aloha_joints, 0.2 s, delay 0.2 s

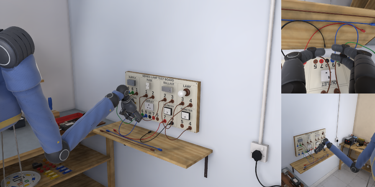R joints 19 0 18 101 7 -86 -93, 869 -442 961, 53 -8 -84, 36 92 14, 15, tips 0 -20 158, 15 18 160, -15 18 160. Torso joints 887. Base. Camera -832 -1059 1577, 92 31 -24, 32 -95 -1
[0.329, -0.004, 0.323, 1.765, 0.119, -1.509, -1.614, 0.10, 0.000, -0.020, 0.158, 0.015, 0.018, 0.160, -0.015, 0.018, 0.160, 0.887, 0.000, 0.000, 0.000]

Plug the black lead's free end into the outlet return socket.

[0.419, -0.176, 0.669, 1.629, -0.040, -1.368, -1.897, 0.10, 0.000, -0.020, 0.158, 0.015, 0.018, 0.160, -0.015, 0.019, 0.160, 0.887, 0.000, 0.000, 0.000]
